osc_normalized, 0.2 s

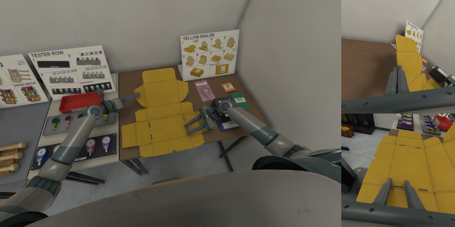R 443 -186 20, 0 72 -69, 100 0 0, 40. L 669 69 135, 54 -78 -33, -52 -61 59, 2. Base. Head -12 58. Camera 120 -13 763, 52 -11 -85, -21 -98 0

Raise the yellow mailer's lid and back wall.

[0.000, 0.000, 0.000, 0.000, 0.000, 0.000, 0.38, -0.091, 0.012, 0.055, -0.081, -0.197, -0.087, 1.00, 0.000, 0.000, 0.000, 0.000, 0.000]
